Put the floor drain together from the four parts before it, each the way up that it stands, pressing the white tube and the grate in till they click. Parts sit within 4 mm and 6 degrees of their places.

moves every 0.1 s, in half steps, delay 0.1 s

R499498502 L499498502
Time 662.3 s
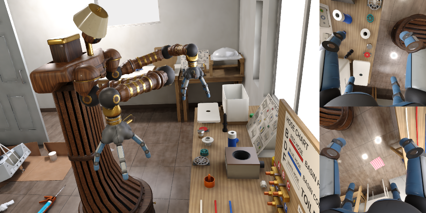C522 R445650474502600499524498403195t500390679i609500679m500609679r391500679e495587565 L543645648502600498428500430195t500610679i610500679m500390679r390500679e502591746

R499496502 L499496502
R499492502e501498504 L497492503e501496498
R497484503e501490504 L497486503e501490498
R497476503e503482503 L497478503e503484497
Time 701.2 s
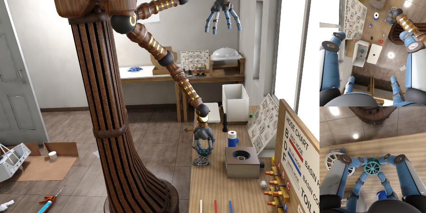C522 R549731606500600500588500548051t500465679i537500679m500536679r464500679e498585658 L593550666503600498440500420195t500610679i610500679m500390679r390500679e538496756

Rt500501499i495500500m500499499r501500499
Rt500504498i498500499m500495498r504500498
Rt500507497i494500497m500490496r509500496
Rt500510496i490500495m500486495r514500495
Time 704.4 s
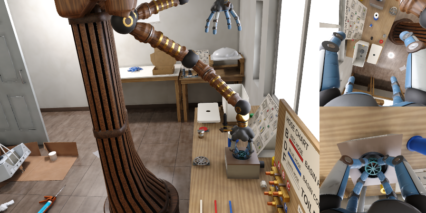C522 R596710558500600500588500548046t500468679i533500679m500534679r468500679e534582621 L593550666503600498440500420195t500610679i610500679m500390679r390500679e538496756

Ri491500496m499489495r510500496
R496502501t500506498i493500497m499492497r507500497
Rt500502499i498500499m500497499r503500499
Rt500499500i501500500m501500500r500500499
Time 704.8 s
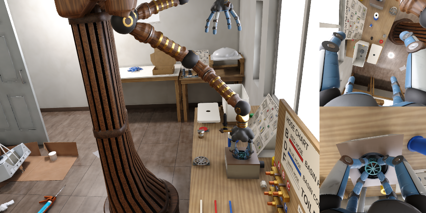C522 R595711558500600500588500548047t500468679i533500678m499534679r467500679e533582620 L593550666503600498440500420195t500610679i610500679m500390679r390500679e538496756

Ri501500500m501501500r499500500
Rt500499500i502500500m500502500r498500500
Rt500498500i502500500m500503500r498500500
Rt500496499i504500500m500505500r496500500
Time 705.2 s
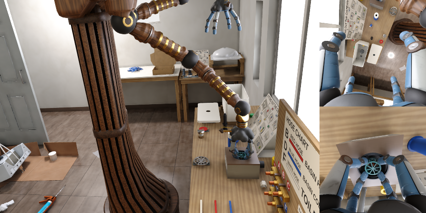C522 R595711558501600500588500548050t500466680i535500679m500535679r466500679e533582620 L593550666503600498440500420195t500610679i610500679m500390679r390500679e538496756

Rt500496499i505500500m500505500r495500500
Rm500506500r495500500
Rt500497501i505500501m500506501r495500501
Rt500497501r495500501
Ri502500501m500503501r497500501
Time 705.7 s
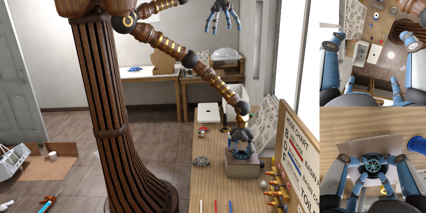C522 R595711558501600500588500548055t500463678i538500678m500537678r463500678e533582620 L593550666503600498440500420195t500610679i610500679m500390679r390500679e538496756

Rt500501500i499500500m500499500r502500500
Rt500504498i494500498m500494498r506500498
hold
Rt500498501i502500501m500502501r497500501
hold
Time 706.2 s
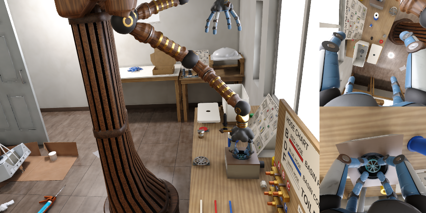C522 R595711558501600500588500548047t500466677i533500676m500533676r468500676e533582620 L593550666502600498440500420195t500610679i610500679m500390679r390500679e538496756

R498490499
R498480499
R496462501m500501501
R494436501
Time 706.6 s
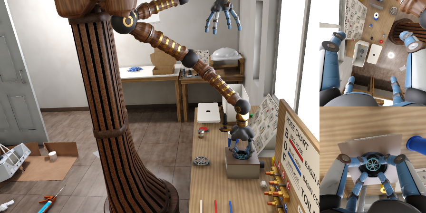C522 R595708558501600500588500548055t500462679i538500678m500537678r463500678e534581621 L593550666503600498440500420195t500610679i610500679m500390679r390500679e538495756

R485420506e504466540
R466414513500500502500e495464553
R444424523t500494500i506500501m500506500r494500501e485468562
R423446530t500489500i511500501m500511500r488500501e472476567
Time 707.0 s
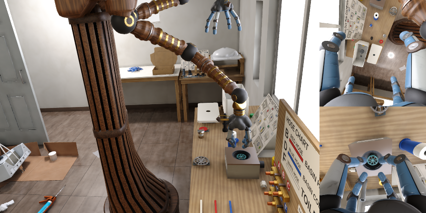C522 R590691560501600500588499548056t500462679i538500678m500538679r462500679e533573632 L593550666502600498440500420195t500610679i610500679m500390679r390500679e538495756

R410476536t500485500i516500500m500516500r484500500e463490563
R407500539t500483500i517500500m500517500r483500500e456502555
R408522536t500486500i515500500m500515500r485500500e453512543
R413540533e455520532
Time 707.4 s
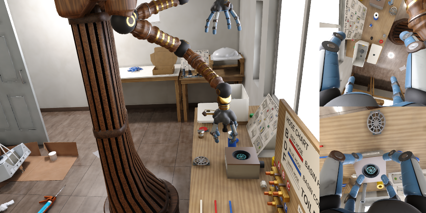C522 R571688569501600500588499548094t500443679i556500679m500556679r444500679e524570648 L593550666502600498440500420195t500610679i610500679m500390679r390500679e538496756

R421556529e458526521
R426566527e460530514
R433570528e461534508
R436574525e462536504
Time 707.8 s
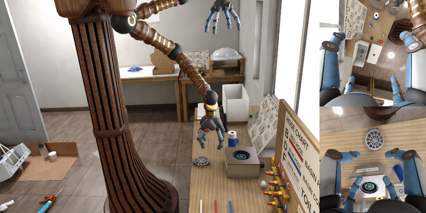C522 R554701575500600500588500548105t500437679i562500679m500563679r438500679e514575654 L593550666502600498440500420195t500610679i610500679m500390679r390500679e538496756

R442572523e467534498
R449566519e472532495
R462558514e479528491
R477552506e489526482
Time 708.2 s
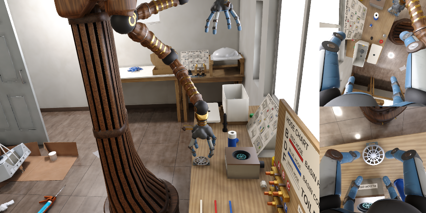C522 R543716580500600500588500548106t500437679i562500679m500563679r437500679e505583655 L593550666503600498440500420195t500610679i610500679m500390679r390500679e538496756

R490542501e497522480
R496526499e500516485
R498512499
hold
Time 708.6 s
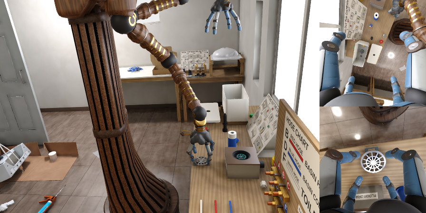C522 R541724581500600500588500548106t500437679i562500679m500563679r437500679e503587652 L593550666502600498440500420195t500610679i610500679m500390679r390500679e538496756

hold
hold
R496508501
R494518501
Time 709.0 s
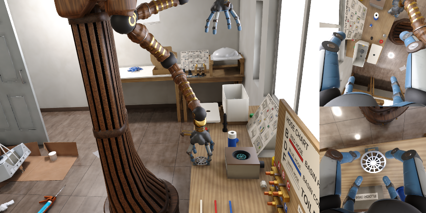C522 R541725581500600500588500548106t500437679i562500679m500563679r437500679e503588652 L593550666503600498440500420195t500610679i610500679m500390679r390500679e538496756

R494526501
R496530501
R498526499
R497516497
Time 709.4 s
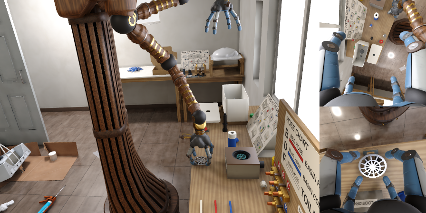C522 R540731582500600500588500548106t500437679i562500679m500563679r437500679e502590650 L593550666503600498440500420195t500610679i610500679m500390679r390500679e538496756

hold
hold
hold
R500500500t500505500i495500500m500495500r506500500
hold
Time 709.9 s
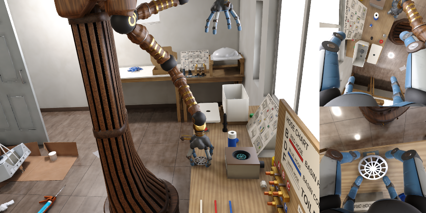C522 R540732582500600500588500548105t500438679i562500679m500562679r438500679e502591649 L593550666503600498440500420195t500610679i610500679m500390679r390500679e538496756

Rt500505500i495500500m500495500r506500500
Rt500505500i495500500m500494500r506500500
Rt500505500i495500500m500494500r506500500
Rt500505500i495500500m500494500r506500500
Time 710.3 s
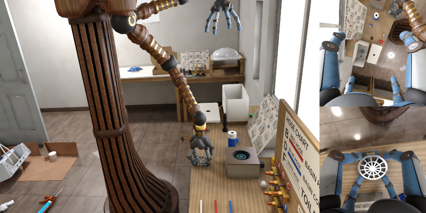C522 R540732582500600500588500548091t500445679i556500679m500556679r445500679e503591649 L593550666503600498440500420195t500610679i610500679m500390679r390500679e538496756

Rt500502500i495500500m500499500r500500499
Rt500503499i496500499m500496499r505500498
Rt500506498i492500497m500491497r510500497
Rt500509497i488500496m500486496r515500496
R498492499
R498480499
R501458498e504482515
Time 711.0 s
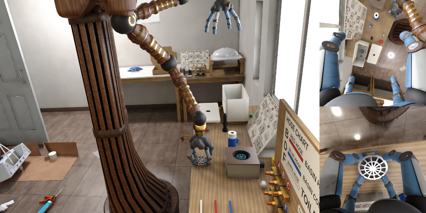C522 R540732582500600500588500548086t500447678i553500678m500553679r447500679e503591649 L593550666502600498440500420195t500610679i610500679m500390679r390500679e538496756

R505432495e506472523
R518414489e518462522
R535410483e533458514
R551416474e545462499
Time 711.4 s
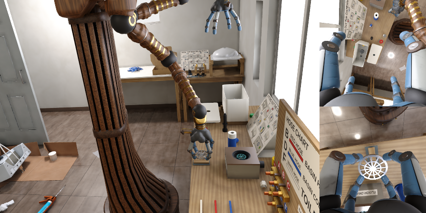C522 R542718581500600500588500548086t500447678i553500678m500553679r447500679e504585654 L593550666503600498440500420195t500610679i610500679m500390679r390500679e538495756

R566426468e552468487
R575436464e555474473
R581446463e557478465
R585458460e559484456
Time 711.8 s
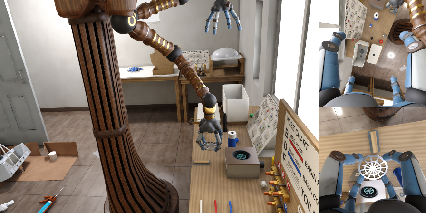C522 R556702575500600500588500548086t500447678i553500678m500553679r447500679e514577653 L593550666503600498440500420195t500610679i610500679m500390679r390500679e538496756

R588470459e558492446
R593484460e556498436
R595500459e553504426
R589514461e547512420
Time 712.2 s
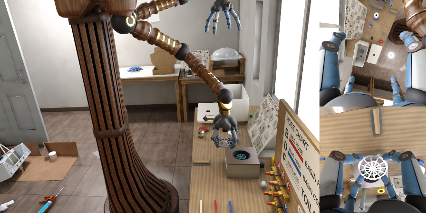C522 R577695566499600500588501548086t500447678i553500678m500553679r447500679e526574642 L593550666503600498440500420195t500610679i610500679m500390679r390500679e538495756

R577524464e537516420
R555536473
R528546487501502496500
R508542498
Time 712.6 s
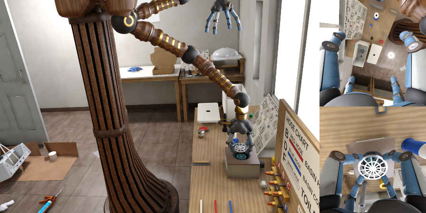C522 R594701559499600500588501548086t500447678i553500678m500553679r447500679e534577626 L593550666503600498440500420195t500610679i610500679m500390679r390500679e538495756

R498528500
R497512503i488501497m498487497r513500497
R497502503
hold
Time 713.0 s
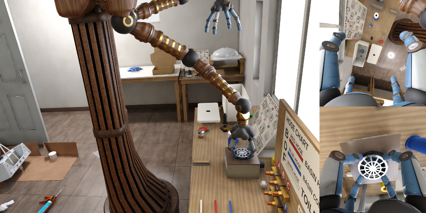C522 R596708558500600500588500548086t500447678i553500678m500553679r447500679e534580621 L593550666503600498440500420195t500610679i610500679m500390679r390500679e538495756

hold
hold
R498500500t500507498i490500497m500488497r512501497
R496502501i491500498m500489498r511501498
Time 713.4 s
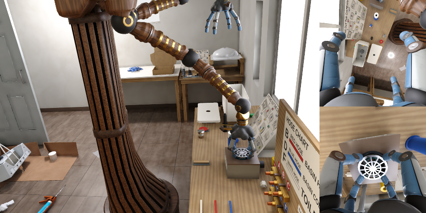C522 R596708558500600500588499548086t500448678i553500678m500553679r447499679e534580622 L593550666502600498440500420195t500610679i610500679m500390679r390500679e538495756

R496504499t500506499m500490498r510501498
R498504499t500504499i494500499m499493498r508500499
Rt500501500i498500500m500497500r503500500
Rt500499500i500500499m500501500r499500500
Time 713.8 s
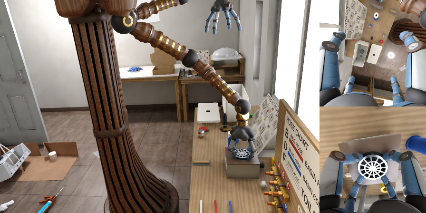C522 R595709558501600500588499548087t500447679i554500679m500554679r447500679e534581621 L593550666503600498440500420195t500610679i610500679m500390679r390500679e538495756

Rt500499500i501500500r499500500
Rt500498500i501500500m500502500r498500500
Rt500498500i502500500m500502500r497500500
Rt500498500i503500500m500503500r496500500
Rm500504500r496500500
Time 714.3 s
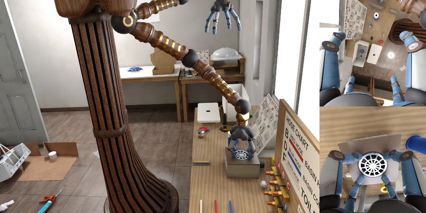C522 R595709558501600500588499548091t500444679i555500679m500555679r445500679e534581621 L593550666503600498440500420195t500610679i610500679m500390679r390500679e538495756

Ri501500500r496500500
hold
Rt500503500i498500500m500497500r502500500
R498498500t500508500i492500500m500491500r509500500
R498496500t500512500i488500500m500488500r512500500
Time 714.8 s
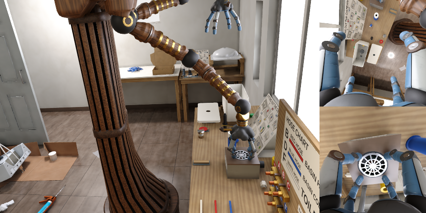C522 R595709558501600500588499548092t500445679i556500679m500557679r443500679e534581621 L593550666503600498440500420195t500610679i610500679m500390679r390500679e538495756

R498494499t500505500i489500500m500488500r512500500
R498492499t500505500i495500500m500494500r505500500
R498492500t500501500i499500500m500499500
R498494500t500506498i495500498m500495498r505500498
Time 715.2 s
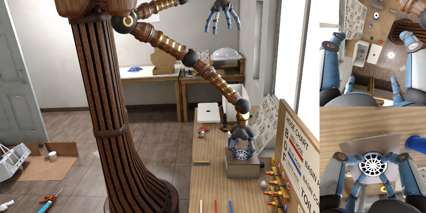C522 R595708558500600500588499548071t500455679i545500679m500545679r454500679e534580621 L593550666503600498440500420195t500610679i610500679m500390679r390500679e538495756

R498496499t500501500i499500500m500498500r502500500
Rt500502499i497500499m500496499r503500499
Rt500503499i494500498m500494498r506500498
Rt500499501i501500501m500501501r499500501
Rm500503501
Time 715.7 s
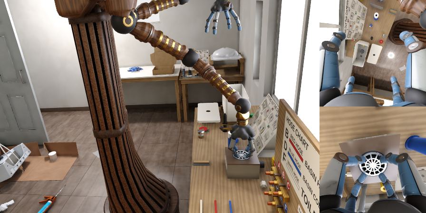C522 R595708558500600500588499548063t500458678i541500677m500541678r459500677e534580622 L593550666503600498440500420195t500610679i610500679m500390679r390500679e538495756

hold
hold
R498504500
R498510500
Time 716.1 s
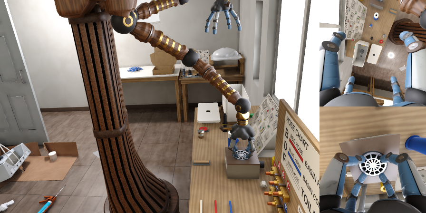C522 R596708558500600500588499548067t500456679i544500679m500543679r456500679e534580622 L593550666503600498440500420195t500610679i610500679m500390679r390500679e538495756

R496514499
R496516499
R496524499
R496528499r500501500
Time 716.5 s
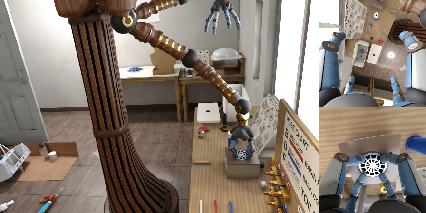C522 R596709558500600500588500548067t500457679i544500678m500543678r456500679e534581620 L593549666503600498440500420195t500610679i610500679m500390679r390500679e538495756

hold
R496528499m500501501
hold
Rt500502500i498500500m500498500r502501500
